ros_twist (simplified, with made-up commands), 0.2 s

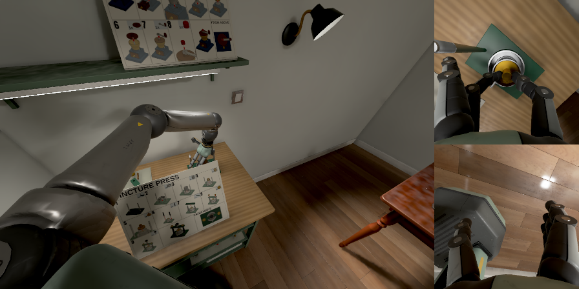R 67 -351 461, 9 -12 -99, -43 -90 7, 126, tips 0 -75 145, 23 74 147, 0 74 147, -23 74 147. L 666 317 949, 7 25 -97, 97 -25 0, 12, tips 0 16 144, 23 -89 140, 0 -14 146, -23 -90 140. Base. Head 20 41. Camera 133 29 1585, 71 26 -65, 35 -94 0

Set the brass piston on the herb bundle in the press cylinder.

right_twist: {linear: {x: 0.000, y: 0.000, z: 0.000}, angular: {x: 0.00, y: 0.00, z: 0.00}}
right_gripper: {position: 0.126}
right_thumb: {thumb_x: 0.000, thumb_y: 0.000, thumb_z: 0.000}
right_index: {index_x: 0.000, index_y: 0.000, index_z: 0.000}
right_middle: {middle_x: 0.000, middle_y: 0.000, middle_z: 0.000}
right_ring: {ring_x: 0.000, ring_y: 0.000, ring_z: 0.000}
left_twist: {linear: {x: 0.000, y: 0.000, z: 0.000}, angular: {x: 0.00, y: 0.00, z: 0.00}}
left_gripper: {position: 0.000}
left_thumb: {thumb_x: 0.000, thumb_y: 0.000, thumb_z: 0.000}
left_index: {index_x: 0.000, index_y: 0.000, index_z: 0.000}
left_middle: {middle_x: 0.000, middle_y: -0.010, middle_z: 0.006}
left_ring: {ring_x: 0.000, ring_y: 0.000, ring_z: 0.000}
cmd_vel: {linear: {x: 0.000, y: 0.000}, angular: {z: 0.00}}
head: {pan: 0.00, tilt: 0.00}
